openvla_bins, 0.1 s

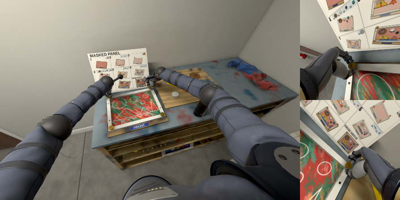R 6 -99 855, 0 66 75, -46 -67 59, 19, tips 15 30 124, 23 65 125, 6 63 125, -10 40 64, -22 40 58. L -302 -30 793, 0 66 75, 73 51 -44, 21, tips 15 -28 124, 24 -63 125, 7 -64 125, -10 -41 66, -21 -39 59. Base. Head -17 49. Camera 1498, 0 -66 -75

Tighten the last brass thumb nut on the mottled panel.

128 128 128 128 148 151 9 128 131 127 128 127 128 128 127 128 128 128 127 128 128 128 128 128 128 128 148 152 8 128 125 127 128 129 127 128 130 127 128 128 128 128 128 128 128 128 128 128 128
